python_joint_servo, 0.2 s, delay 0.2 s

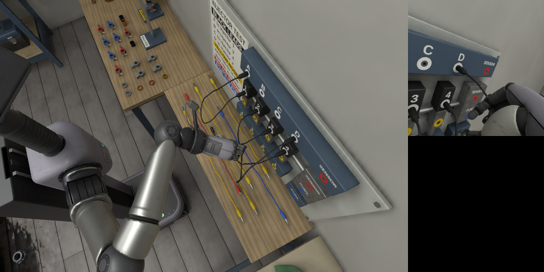R joints 154 58 47 122 59 85 -56, 517 -243 1200, 60 1 -80, 44 -84 33, 9, tips 13 24 105, 13 54 105, 6 37 62, -8 34 55. Torso joints 782. Base. Camera 375 -426 1819, 10 38 -92, 89 -45 -8
arm.servo_j([2.694, 1.008, 0.826, 2.136, 1.036, 1.481, -0.976])
arm.gripper.move(0.009)
arm.move_thumb(0.013, 0.024, 0.105)
arm.move_index(0.013, 0.054, 0.105)
arm.move_middle(0.006, 0.037, 0.062)
arm.move_ring(-0.008, 0.034, 0.055)
torso.move(0.782)
base.move(0.000, 0.000, 0.000)

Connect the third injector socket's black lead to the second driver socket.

arm.servo_j([2.657, 1.338, 0.749, 2.351, 0.996, 1.294, -1.165])
